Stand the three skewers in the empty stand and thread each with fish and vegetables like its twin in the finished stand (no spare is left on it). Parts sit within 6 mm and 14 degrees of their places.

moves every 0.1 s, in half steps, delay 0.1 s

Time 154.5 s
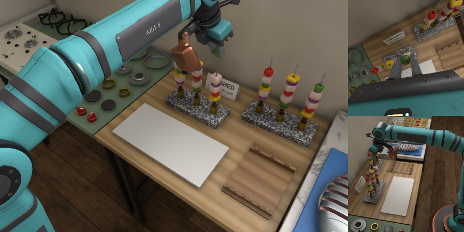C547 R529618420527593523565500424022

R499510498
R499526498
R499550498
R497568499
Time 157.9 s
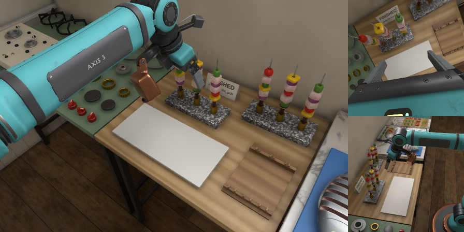C547 R504621399527593523565500424110

done
